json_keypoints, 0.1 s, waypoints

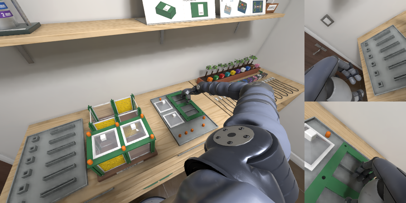R 473 -672 73, 0 0 -100, 97 -25 0, 44, tips 15 18 124, 21 76 125, 4 76 126, -13 77 122, -28 79 109. L 420 370 351, 0 0 -100, -100 0 0, 18, tips 15 -30 124, 24 -63 125, 6 -64 126, -10 -40 66, -22 -39 59. Base. Head -38 44. Camera 114 -51 693, 57 -45 -69, -62 -78 0
{"right": {"points": [472.9, -672.2, 193.3, 442.0, -663.9, 73.3, 503.9, -679.6, 73.3], "thumb": [14.8, 17.6, 123.9], "index": [20.8, 76.5, 125.3], "middle": [4.2, 76.3, 125.5], "ring": [-12.5, 77.2, 121.8], "little": [-27.7, 78.9, 109.3]}, "left": {"points": [419.7, 370.2, 471.0, 400.8, 369.8, 351.0, 438.9, 370.0, 351.1], "thumb": [15.2, -30.5, 124.3], "index": [23.8, -63.2, 125.3], "middle": [6.4, -63.9, 125.7], "ring": [-9.9, -40.2, 65.8], "little": [-21.5, -39.5, 59.2]}, "base": [0.0, 0.0, 0.000], "head": [-0.672, 0.761]}

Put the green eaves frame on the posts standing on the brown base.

{"right": {"points": [473.2, -672.0, 182.9, 442.3, -663.8, 62.9, 504.3, -679.6, 62.9], "thumb": [14.8, 17.3, 123.9], "index": [20.7, 76.8, 125.3], "middle": [4.2, 75.8, 125.1], "little": [-27.6, 78.7, 109.3]}, "left": {"points": [419.1, 370.8, 471.2, 400.1, 370.5, 351.2, 438.2, 370.6, 351.2], "thumb": [15.2, -30.1, 124.3], "index": [23.8, -63.3, 125.3], "middle": [6.4, -64.7, 125.2], "ring": [-10.0, -41.8, 64.6], "little": [-21.3, -39.5, 58.9]}, "head": [-0.670, 0.762]}
